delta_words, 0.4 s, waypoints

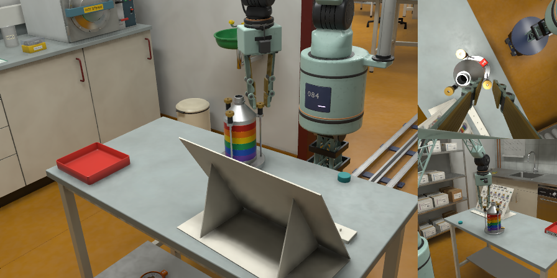R 132 527 1354, 0 100 0, 98 0 22, 34. Base. Camera 756, -3 44 90, 100 6 0

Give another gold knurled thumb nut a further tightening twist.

R left 1 up 15 near 1 tipaway 0 open 1 B500500500
